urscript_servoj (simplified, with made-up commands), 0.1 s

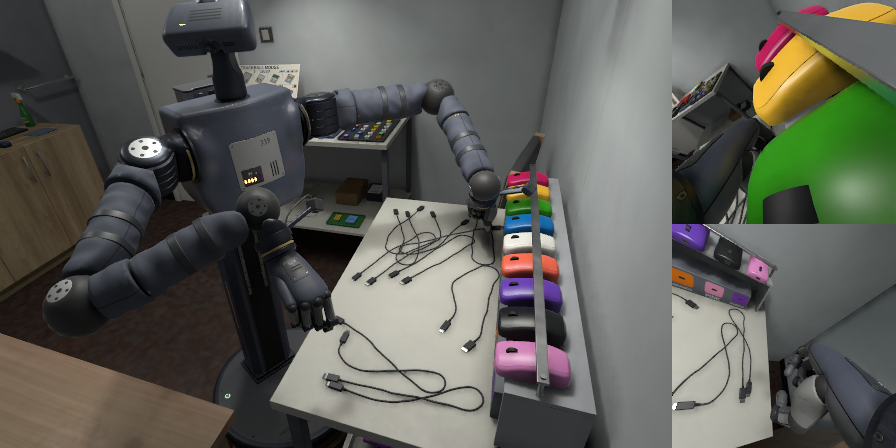R joints 66 43 -65 126 -136 96 -109, 493 -137 161, 0 0 -100, 100 -1 0, 12, tips 17 27 106, 18 66 108, 6 43 74, -10 40 66, -21 39 59. L joints 95 65 -123 96 -110 96 -17, 429 507 33, 6 9 -99, 60 -80 -3, 0, tips 15 -36 106, 19 -49 108, 6 -45 62, -10 -43 56, -22 -42 51. Torso joints 688. Base. Camera 947 -410 672, -69 51 -51, 63 77 -8
right: servoj([1.1487, 0.7529, -1.1366, 2.1934, -2.3793, 1.6739, -1.9073])
right: rq_move(222)
right: set_thumb([0.017, 0.027, 0.106])
right: set_index([0.018, 0.066, 0.108])
right: set_middle([0.006, 0.043, 0.074])
right: set_ring([-0.010, 0.040, 0.066])
right: set_little([-0.021, 0.039, 0.059])
left: servoj([1.6523, 1.1371, -2.1453, 1.6709, -1.9115, 1.6806, -0.2986])
left: rq_move(255)
left: set_thumb([0.015, -0.036, 0.106])
left: set_index([0.019, -0.049, 0.108])
left: set_middle([0.006, -0.045, 0.062])
left: set_ring([-0.010, -0.043, 0.056])
left: set_little([-0.022, -0.042, 0.051])
set_torso([0.688])
set_base([0.000, 0.000, 0.0000])

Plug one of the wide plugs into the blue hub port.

right: servoj([1.1488, 0.7506, -1.1377, 2.1898, -2.3799, 1.6732, -1.9085])
right: rq_move(223)
right: set_ring([-0.010, 0.040, 0.067])
left: servoj([1.6554, 1.1392, -2.1423, 1.6712, -1.9130, 1.6822, -0.3001])
left: rq_move(254)
left: set_thumb([0.019, -0.051, 0.097])
left: set_index([0.022, -0.034, 0.096])
set_base([0.000, 0.000, -0.0001])
